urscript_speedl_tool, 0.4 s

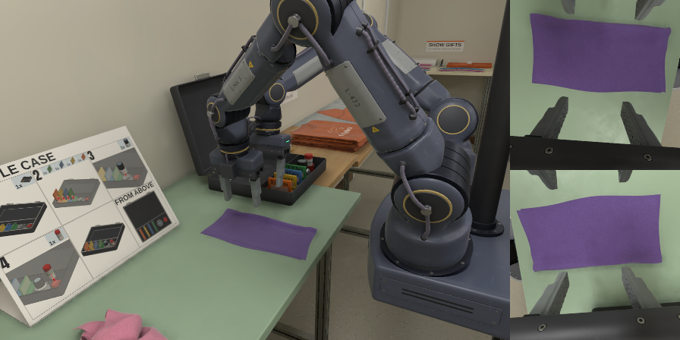R 13 384 895, -6 99 -13, -88 1 48, 66. L -45 383 791, 7 99 14, 88 1 -48, 66. Base. Camera 514, -1 37 93, 100 4 0

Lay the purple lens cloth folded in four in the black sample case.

speedl(in_tool([-0.010, -0.001, 0.056, -0.01, 0.01, 0.00]), a=5) # right
rq_move(101) # right
speedl(in_tool([0.004, 0.006, 0.058, 0.00, 0.00, 0.00]), a=5) # left
rq_move(101) # left
set_base([0.000, 0.000, 0.000])
